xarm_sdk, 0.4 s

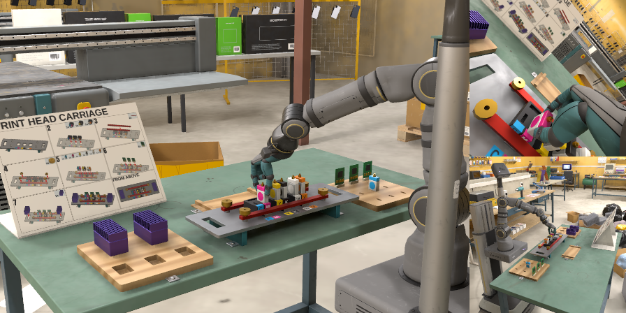R 440 183 922, 1 1 -100, 100 0 1, 14, tips 11 21 104, 12 56 105, 5 37 53. Base. Camera -693 1029 1390, 80 -54 -26, -56 -83 -1
arm.set_servo_cartesian([439.8, 182.7, 922.4, 179.3, -0.6, 89.9])
arm.set_gripper_position(143)
arm.move_thumb(10.9, 20.5, 104.0)
arm.move_index(12.5, 55.9, 105.0)
arm.move_middle(5.2, 37.3, 53.0)
base.move(0.0, 0.0, 0.0)

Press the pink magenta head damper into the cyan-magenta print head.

arm.set_servo_cartesian([440.0, 182.3, 921.3, 179.8, -0.6, 89.9])
arm.set_gripper_position(158)
arm.move_thumb(11.0, 19.4, 104.0)
arm.move_index(12.7, 57.0, 105.0)
arm.move_middle(5.2, 36.9, 53.7)
base.move(-0.2, 0.0, 0.0)
